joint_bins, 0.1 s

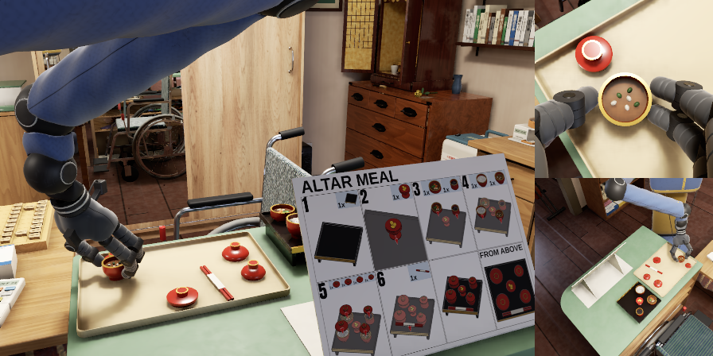R joints 99 18 -119 121 -61 -34 -94, 689 29 42, 47 11 -88, 22 -97 0, 48, tips 0 -36 176, 15 35 178, -15 35 178. Torso joints 691. Base. Camera 117 -639 502, 83 46 -33, 48 -87 0

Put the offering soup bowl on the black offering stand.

128 128 128 128 128 128 128 66 128 127 128 128 128 128 128 127 128 128 128 128 128
